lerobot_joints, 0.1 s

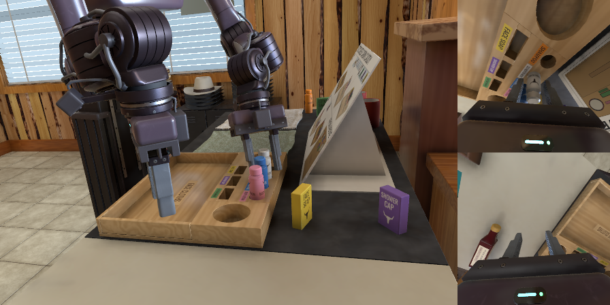R joints 3 -8 35 105 -32 -105 -54, 404 -364 132, 0 0 -100, -77 64 0, 49. L joints 19 13 -54 88 -43 -62 54, 413 -66 63, 24 -24 -94, 70 71 0, 42. Torso joints 836. Base. Camera 725 -691 341, -51 80 -33, 86 51 -9
{"right_j1.pos": 2.7, "right_j2.pos": -8.1, "right_j3.pos": 34.6, "right_j4.pos": 105.4, "right_j5.pos": -32.2, "right_j6.pos": -105.3, "right_j7.pos": -53.6, "right_grip.pos": 45, "left_j1.pos": 19.4, "left_j2.pos": 12.9, "left_j3.pos": -54.4, "left_j4.pos": 88.2, "left_j5.pos": -43.1, "left_j6.pos": -61.5, "left_j7.pos": 54.3, "left_grip.pos": 39, "t1.pos": 835.7, "forward.pos": 0.0, "left.pos": 0.0, "turn_left.pos": 0.0}

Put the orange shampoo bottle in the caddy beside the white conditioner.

{"right_j1.pos": 2.6, "right_j2.pos": -8.1, "right_j3.pos": 34.6, "right_j4.pos": 105.4, "right_j5.pos": -32.2, "right_j6.pos": -105.3, "right_j7.pos": -53.6, "right_grip.pos": 45, "left_j1.pos": 18.1, "left_j2.pos": 11.9, "left_j3.pos": -50.9, "left_j4.pos": 90.8, "left_j5.pos": -47.7, "left_j6.pos": -64.5, "left_j7.pos": 55.9, "left_grip.pos": 39, "t1.pos": 835.7, "forward.pos": 0.0, "left.pos": 0.0, "turn_left.pos": 0.0}
